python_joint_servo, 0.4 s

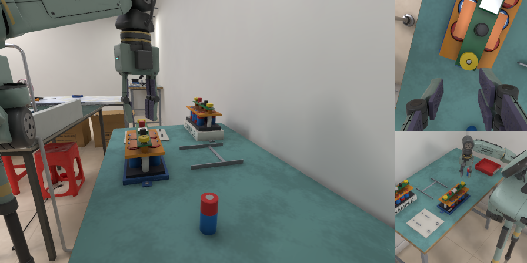R joints 83 113 -56 112 126 -110 113, 558 -115 185, 0 0 -100, 94 34 0, 40. Torso joints 518. Camera 550 -599 284, 29 91 -29, 96 -29 2
arm.servo_j([1.449, 1.966, -0.979, 1.962, 2.194, -1.912, 1.971])
arm.gripper.move(0.040)
torso.move(0.518)

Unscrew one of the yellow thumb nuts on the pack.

arm.servo_j([1.418, 1.979, -0.985, 1.974, 2.205, -1.885, 2.699])
